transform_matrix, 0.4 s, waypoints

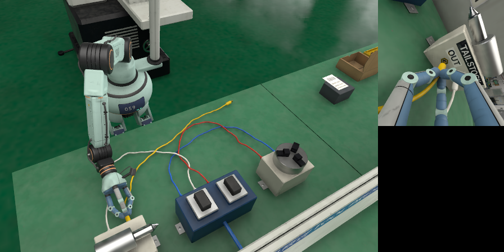R 655 -236 51, 95 3 -31, 18 -86 48, 2, tips 0 -10 146, 4 3 144, -9 6 147. Base. Camera 1093 -252 951, -58 34 -74, 48 88 3
matrix: 0.252 0.177 0.951 0.655 0.508 -0.861 0.026 -0.236 0.824 0.477 -0.307 0.051; gripper: 0.002; thumb: 0.000 -0.010 0.146; index: 0.004 0.003 0.144; middle: -0.009 0.006 0.147
base: 0.000 0.000 0.000

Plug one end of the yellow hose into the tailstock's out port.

matrix: 0.241 0.171 0.955 0.663 0.509 -0.861 0.026 -0.235 0.827 0.480 -0.295 0.050; gripper: 0.000; thumb: 0.000 -0.005 0.144; index: 0.000 0.000 0.142; middle: -0.001 0.000 0.142
